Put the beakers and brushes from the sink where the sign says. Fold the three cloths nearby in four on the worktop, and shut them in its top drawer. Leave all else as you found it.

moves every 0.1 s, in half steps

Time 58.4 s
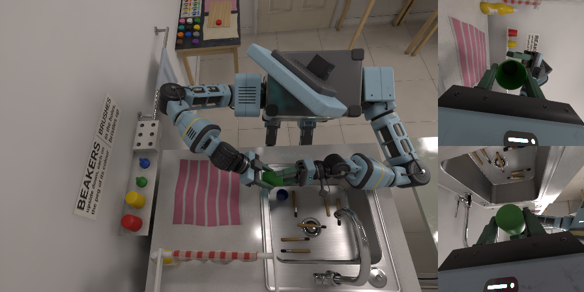C563 R533718320575563479512518598057e445682393 L536715322401504485493402518055e664738327

R500500500500500500497
hold
R500500500500500500497
hold
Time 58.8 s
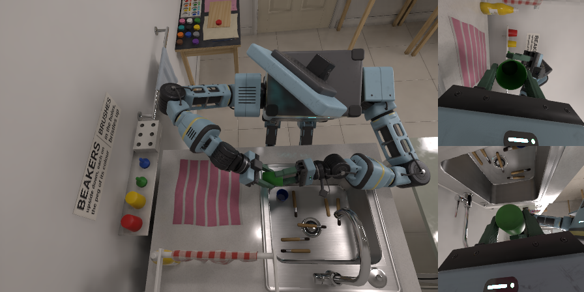C563 R533718320575563479512518598051e445682393 L536715322401504485493402518055e664738327

R500500500500500500497
hold
R500500498500500500497
R500500498500500500497
R500500500500500500497
R500500500500500500497
hold
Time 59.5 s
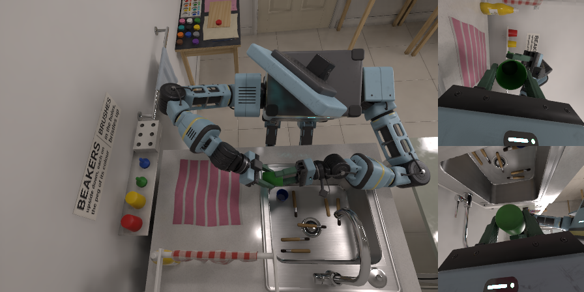C563 R533718320575563480512517598050e445682393 L536715322401504485493402518055e664738327

L500500500500500500525
R500500500500500500497
L500500500
hold
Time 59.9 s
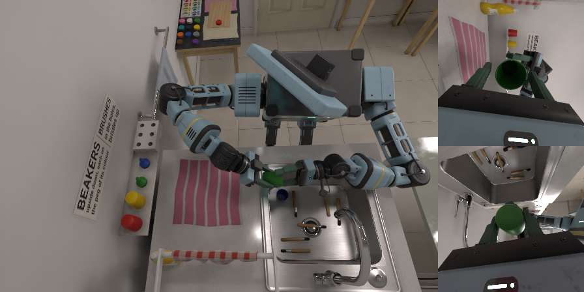C563 R533718320575563480512517598050e445682392 L536715322401504485493402518080e664738327

hold
hold
R482500500 L518500502
R460502504 L538500506
R440500506501500506500 L551502509497504497500
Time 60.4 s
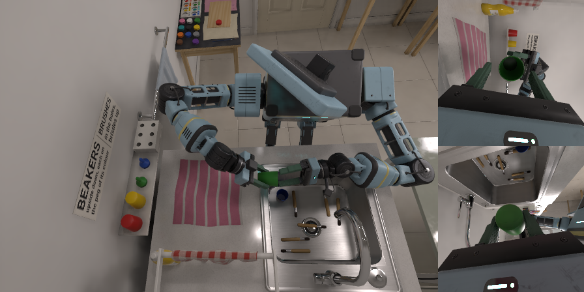C563 R527719321574564480512517598050e444684395 L541715323401504485493402518080e667738329

R429496507501498515500 L551508509493508492500
R429490507501496525500 L535518507486512487500
R434488504500496531500 L515526505483516484500
R442488502500498529500 L506526501485516485500
